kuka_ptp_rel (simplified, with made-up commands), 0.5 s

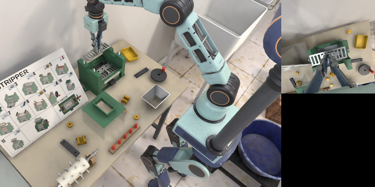R joints -12 44 -3 66 2 71 9, 633 110 966, -1 0 -100, 0 -100 0, 7. Torso joints 319. Base. Camera -7 683 1749, 31 -52 -80, -75 -64 13

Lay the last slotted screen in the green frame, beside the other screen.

PTP_REL {A1 0.08, A2 0.99, A3 0.07, A4 0.71, A5 0.02, A6 -1.66, A7 -0.06}
GRIP(0.5)
